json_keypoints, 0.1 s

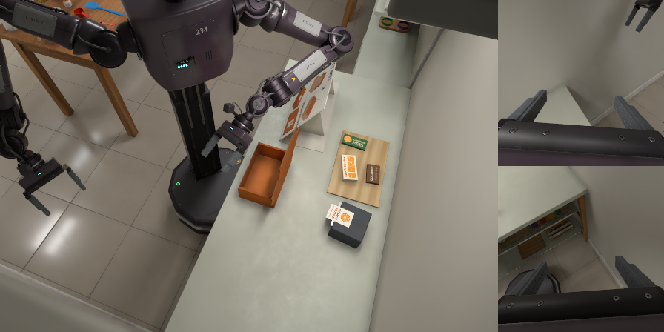R 301 -519 1065, 57 22 -79, 31 -95 -5, 110. L 406 -59 1128, 37 -85 -38, -90 -22 -38, 110. Base. Camera 949 -187 1996, -47 21 -86, 42 91 -1
{"right": {"points": [232.8, -545.6, 1159.5, 281.2, -457.0, 1067.7, 320.8, -580.6, 1061.3]}, "left": {"points": [362.0, 42.2, 1173.9, 347.6, -73.7, 1103.4, 464.6, -45.1, 1152.3]}, "base": [0.0, 0.0, 0.000]}

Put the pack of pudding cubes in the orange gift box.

{"right": {"points": [232.2, -545.3, 1159.8, 280.8, -456.8, 1068.0, 320.4, -580.5, 1061.8]}, "left": {"points": [378.4, 86.2, 1184.8, 365.2, -27.6, 1110.8, 483.9, 6.4, 1151.4]}, "base": [0.2, 0.1, 0.000]}
